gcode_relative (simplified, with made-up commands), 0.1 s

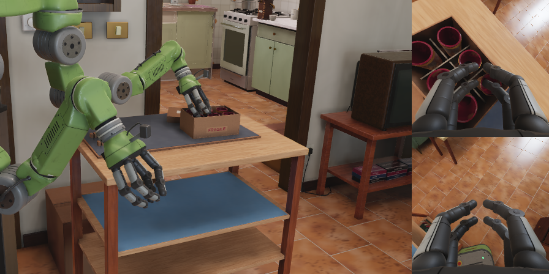R 512 -208 143, 62 -11 -78, -20 -98 -2, 10, tips 18 -13 147, 18 13 146, -18 13 146, -18 -13 146. L 427 610 93, 57 -21 -79, -7 -98 21, 7, tips 18 12 147, 18 -11 147, -18 -10 146, -18 12 146. Base. Camera 824 -1128 618, -20 92 -33, 97 23 6

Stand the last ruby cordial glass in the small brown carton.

T1 G91 G1 X0.0 Y0.0 Z0.0 A0.0 B0.0 C0.0 S10.0
T2 G91 G1 X0.4 Y0.0 Z0.9 A0.0 B0.0 C0.0 S9.4
